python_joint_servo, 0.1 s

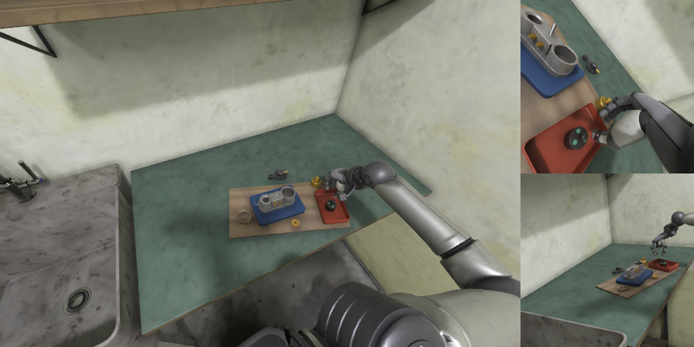R joints 128 121 52 111 -113 -56 7, 368 -462 83, 0 0 -100, 98 -17 0, 23, tips 12 22 104, 20 57 105, 5 57 105, -8 34 52. Torso joints 774. Base. Head -30 48. Camera 117 -42 645, 58 -33 -74, -50 -87 0
arm.servo_j([2.228, 2.113, 0.907, 1.944, -1.974, -0.976, 0.129])
arm.gripper.move(0.023)
arm.move_thumb(0.012, 0.022, 0.104)
arm.move_index(0.020, 0.057, 0.105)
arm.move_middle(0.005, 0.057, 0.105)
arm.move_ring(-0.008, 0.034, 0.052)
torso.move(0.774)
base.move(0.000, 0.000, 0.000)
head.move(-0.524, 0.839)

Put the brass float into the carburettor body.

arm.servo_j([2.312, 1.845, 0.741, 1.727, -1.882, -0.858, 0.188])
arm.gripper.move(0.025)
arm.move_thumb(0.012, 0.021, 0.104)
arm.move_index(0.020, 0.058, 0.105)
arm.move_middle(0.005, 0.058, 0.105)
arm.move_ring(-0.008, 0.034, 0.055)
head.move(-0.521, 0.839)
